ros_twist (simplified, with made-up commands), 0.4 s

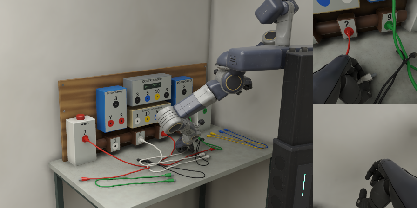R 496 -146 298, 33 -44 -84, 14 -85 50, 13, tips 17 27 106, 17 67 107, 6 43 74, -10 40 66, -21 39 59. L 466 197 -4, 21 -46 -86, -91 -42 0, 2, tips 18 -35 105, 18 -58 106, 7 -45 63, -10 -41 57, -22 -41 52. Base. Camera -1238 1054 769, 90 -35 -26, -36 -93 1

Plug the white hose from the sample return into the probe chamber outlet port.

right_twist: {linear: {x: 0.000, y: 0.000, z: 0.000}, angular: {x: 0.00, y: 0.00, z: 0.00}}
right_gripper: {position: 0.013}
right_thumb: {thumb_x: 0.000, thumb_y: 0.000, thumb_z: 0.000}
right_index: {index_x: 0.000, index_y: 0.000, index_z: 0.000}
right_middle: {middle_x: 0.000, middle_y: 0.000, middle_z: 0.000}
right_ring: {ring_x: 0.000, ring_y: 0.000, ring_z: 0.000}
right_little: {little_x: 0.000, little_y: 0.000, little_z: 0.000}
left_twist: {linear: {x: -0.005, y: 0.001, z: 0.105}, angular: {x: 0.00, y: 0.01, z: 0.03}}
left_gripper: {position: 0.000}
left_thumb: {thumb_x: 0.000, thumb_y: 0.000, thumb_z: 0.000}
left_index: {index_x: 0.000, index_y: 0.000, index_z: 0.000}
left_middle: {middle_x: 0.000, middle_y: 0.000, middle_z: 0.000}
left_ring: {ring_x: 0.000, ring_y: 0.000, ring_z: 0.000}
left_little: {little_x: 0.000, little_y: 0.000, little_z: 0.000}
cmd_vel: {linear: {x: 0.000, y: 0.000}, angular: {z: 0.000}}
